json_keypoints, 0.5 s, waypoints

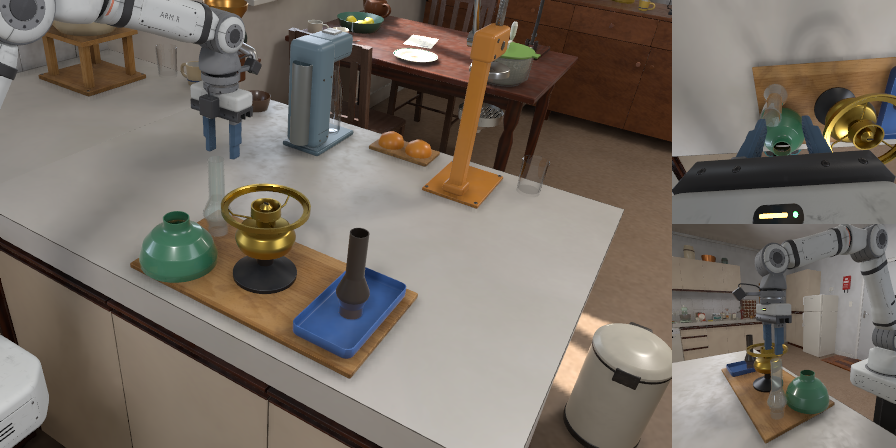R 622 -79 213, -1 0 -100, 0 -100 0, 48. Base. Camera -214 -781 734, 75 39 -53, 51 -86 8
{"arm": {"points": [622.7, -78.0, 333.5, 621.9, -44.8, 213.3, 622.1, -112.3, 213.6]}, "base": [0.0, 0.0, 0.000]}

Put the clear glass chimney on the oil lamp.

{"arm": {"points": [624.3, -58.7, 333.5, 624.2, -25.0, 213.5, 624.2, -92.5, 213.5]}, "base": [0.3, 0.0, 0.000]}
